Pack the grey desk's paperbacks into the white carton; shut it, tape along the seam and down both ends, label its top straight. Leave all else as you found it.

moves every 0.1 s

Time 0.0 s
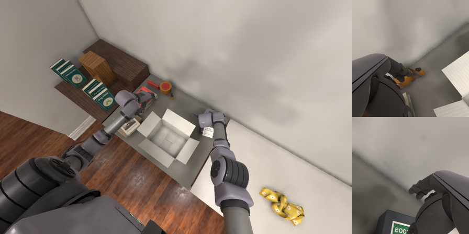C567 R549710337500600500558500582096t515488623i526605624m505606625r484606622l460602603e539615249 L454688352500600500442500418096t515512623i526395624m505394625r484394622l460398603e396643264 E535566

hold
E490498
E464492
E430483
E401476
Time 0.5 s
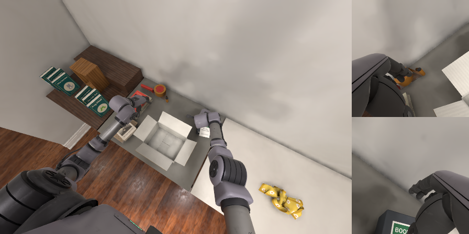C566 R542710340500600500552500585096t515488623i526605624m505606625r484606622l460602603e538615251 L446688349500600500448500415096t515512623i526395624m505394625r484394622l460398603e395643257 E531565

E387473
E396475
E423482
hold
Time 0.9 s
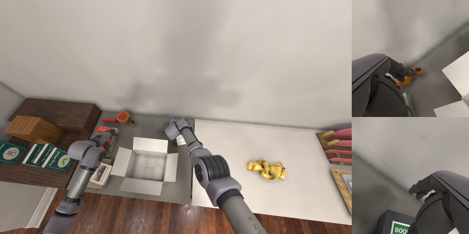C559 R489712348500600500508500600096t515488623i526605624m505606625r484606622l460602603e525617266 L399690312500600500492500400096t515512623i526395624m505394625r484394622l460398603e395645207 E504559

hold
hold
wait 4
Lt500502500i500498499m500499500
Lt500508497i501490495m500494497r500497499l500499500
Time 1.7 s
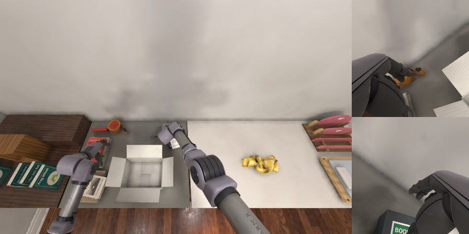C558 R481713347500600500501500600096t515488623i526605624m505606625r484606622l460602603e523617268 L394690305500600500499500400096t515513623i526394624m505394625r484394622l460398603e397645200 E500558

Lt500516492i502480488m500487492r499489494l499494496
Lt500520488i503475482m500480486r498481487l498489492
Lt500518487i502480483m500481485r498480484l496482485
Lm500488490r499487489l496483484
